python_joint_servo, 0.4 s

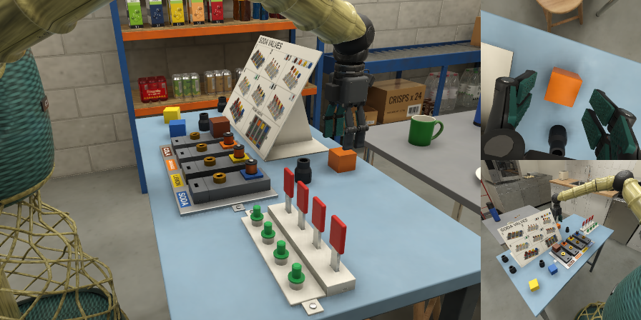R joints 119 32 43 79 -58 -68 28, 885 -277 81, -1 0 -100, 5 -100 0, 74. Torso joints 592. Base. Camera 445 -997 405, 23 88 -42, 96 -27 -4
arm.servo_j([2.073, 0.565, 0.758, 1.381, -1.018, -1.194, 0.482])
arm.gripper.move(0.074)
torso.move(0.592)
base.move(0.000, 0.000, 0.000)

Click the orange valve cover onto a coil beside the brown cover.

arm.servo_j([2.070, 0.562, 0.756, 1.381, -1.021, -1.182, 0.486])
base.move(0.000, 0.000, 0.001)
